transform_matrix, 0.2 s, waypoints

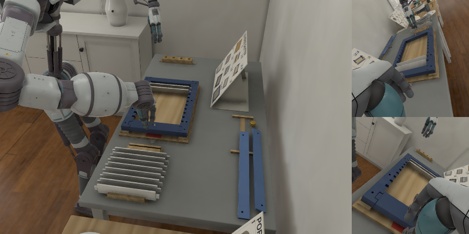R 463 -276 909, 1 3 -100, 0 100 3, 13, tips 21 41 153, 30 74 155, 6 74 154. L 342 432 993, 1 0 -100, -46 89 0, 50, tips 22 -23 153, 29 -93 155, 6 -93 154. Base. Camera 757 -1329 1736, -13 80 -59, 99 16 0
right matrix: -1.000 0.005 0.011 0.463 0.005 0.999 0.033 -0.276 -0.011 0.033 -0.999 0.909; gripper: 0.013; thumb: 0.021 0.041 0.153; index: 0.030 0.074 0.155; middle: 0.006 0.074 0.154
left matrix: -0.887 -0.462 0.007 0.342 -0.462 0.887 -0.001 0.432 -0.006 -0.004 -1.000 0.993; gripper: 0.050; thumb: 0.022 -0.023 0.153; index: 0.029 -0.093 0.155; middle: 0.006 -0.093 0.154
base: 0.000 0.000 0.000

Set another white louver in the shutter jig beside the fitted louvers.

right matrix: -1.000 0.005 0.006 0.459 0.005 1.000 0.006 -0.377 -0.006 0.006 -1.000 0.890; thumb: 0.021 0.042 0.153; middle: 0.006 0.074 0.155
left matrix: -0.887 -0.461 0.005 0.343 -0.461 0.887 0.000 0.432 -0.005 -0.003 -1.000 0.992; thumb: 0.021 -0.022 0.153
